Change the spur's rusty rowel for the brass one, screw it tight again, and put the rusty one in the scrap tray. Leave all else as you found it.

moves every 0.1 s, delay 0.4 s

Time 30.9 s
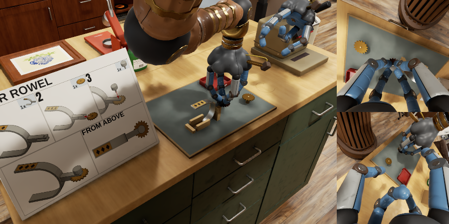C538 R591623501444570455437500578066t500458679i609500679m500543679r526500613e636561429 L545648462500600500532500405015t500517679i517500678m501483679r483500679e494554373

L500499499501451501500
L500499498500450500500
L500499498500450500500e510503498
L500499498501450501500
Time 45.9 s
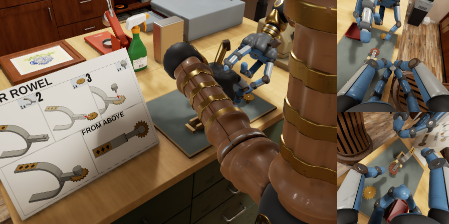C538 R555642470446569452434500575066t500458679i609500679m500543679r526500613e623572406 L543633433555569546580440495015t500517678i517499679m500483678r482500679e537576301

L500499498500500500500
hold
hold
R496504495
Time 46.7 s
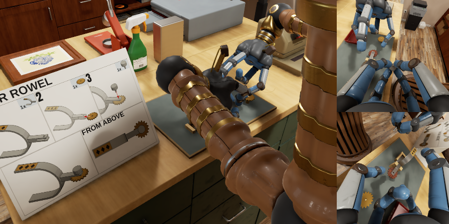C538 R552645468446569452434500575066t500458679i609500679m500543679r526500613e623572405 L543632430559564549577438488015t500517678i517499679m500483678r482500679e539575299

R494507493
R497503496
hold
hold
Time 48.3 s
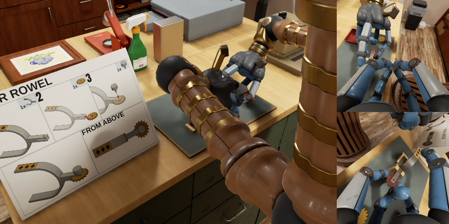C538 R546653463445569453435500576039t500470680i609500679m500528680r526500613e621573403 L543633430559564549577438488015t500518679i517500679m500483678r482500679e538575299

hold
R504499502
R509499506
R512499508
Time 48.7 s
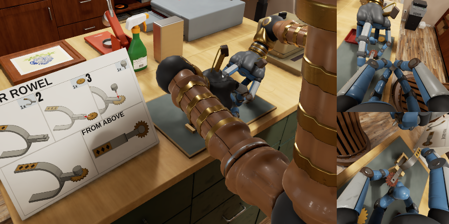C538 R546653463445569453435500576037t500471680i609500679m500527680r526500613e621573403 L543633430559564549577438488015t500518679i517500679m500483678r482500679e538575299

R513499508
R513498508500502499500
R512498509500505498500
R509496511501510497500 Lt500490495i486502493m501512494r516501491
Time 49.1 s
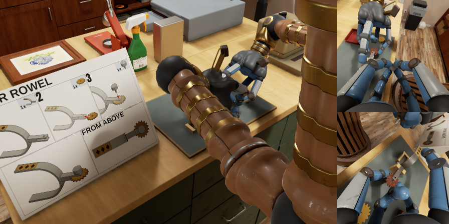C538 R548653465445569453435500576037t500471680i609500679m500528679r526500613e621573404 L543633430559564549577438488015t500518679i517500679m500483678r482500679e538575299

R505493514501515495500
R499489520501519494500
R493487525502522493500
R490488529502524492500 L499500499
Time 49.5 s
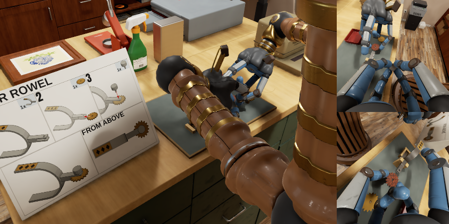C538 R554653469444570457440501580037t500471680i609500679m500528679r526500613e623572405 L543633431559564549577438488015t500518679i517500679m500483678r482500679e538575299

R489491530502525492500
R489494530502525492500
R489497529502525492500
R489500529503524492500
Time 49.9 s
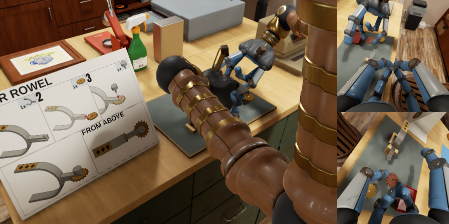C538 R553649480441577476467504594037t500471680i609500679m500528679r526500613e623574399 L544633430559564549577438488015t500518679i517500679m500483678r482500679e538575299

R489503527503522493500
R491503522502519494500
R493503517502515495500
R494502512502510496500
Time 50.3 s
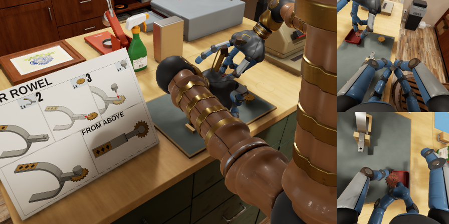C538 R548647495446584498505505600037t500471680i609500679m500528679r526500613e621574398 L543633431559564549577438488015t500518679i517500679m500483678r482500679e538575299

R496501506502506498500
R498500501
Li485501491m500512493
hold
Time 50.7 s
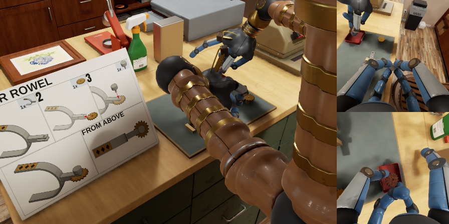C538 R545649506455589513531502595037t500471680i609500679m500528679r526500613e619573401 L543633431559564549577438488015t500518679i517500679m500483678r482500679e538575299

hold
R500499499
hold
R500500499
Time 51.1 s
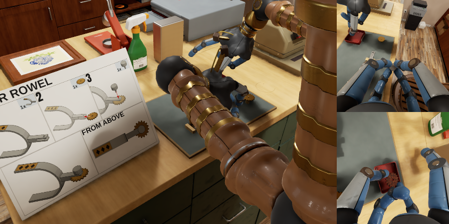C538 R545649507457589516534500594037t500471680i609500679m500528679r526500613e619573402 L543633430559564549577438488015t500518679i517500679m500483678r482500679e538575299

R501506498
R501513497500500499500e502498506
R501516498
R502516499500500500500
R500513498
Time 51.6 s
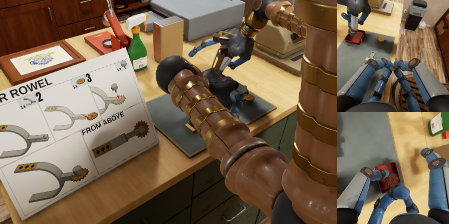C538 R545650507457589516534500594037t500471680i609500679m500528679r526500613e619573402 L543633431559564549577438488015t500518679i517500679m500483678r482500679e538575299

R500509498
R500504499
hold
hold
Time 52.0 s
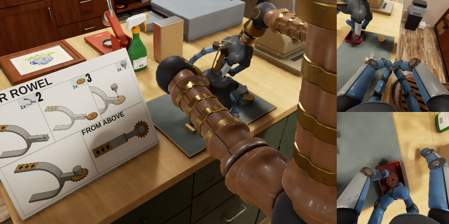C538 R545658507457589515534500594037t500471680i609500679m500528679r526500613e619572403 L543633430559564549577438488015t500518679i517500679m500483678r482500679e538575299

hold
Rt500487499m500509500
Rt500488498m500508499
Rt500488497m500508499
Rt500497500m500506501
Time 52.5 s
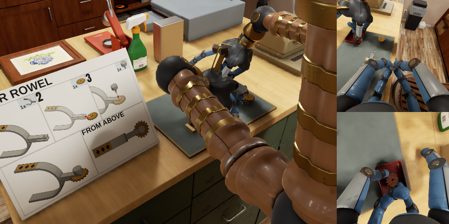C538 R545660507457589515534500594037t500471680i609500679m500528679r526500613e619572404 L543633430559564549577438488015t500518679i517500679m500483678r482500679e538575299

Rt500503502m499505503
Rt500508503m499502503
Rt500505501m498499502
Rm497497502
